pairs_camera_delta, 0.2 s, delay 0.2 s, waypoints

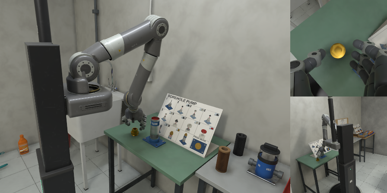R -69 184 1287, 0 62 78, 100 4 -4, 62, tips 0 -44 176, 30 42 178, 0 42 178, -30 42 178. Base. Camera 659, 4 -95 -30

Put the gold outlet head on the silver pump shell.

position x=-2 y=+4 z=+8 rotation rx=-9.8 ry=+2.5 rz=+0.3 grip=-5 thumb thumb_x=+0 thumb_y=+2 thumb_z=+0 index index_x=+0 index_y=-2 index_z=+0 middle middle_x=+0 middle_y=-2 middle_z=+0 ring ring_x=+0 ring_y=-2 ring_z=+0 | base forward=+0 left=+0 turn_left=+0.0
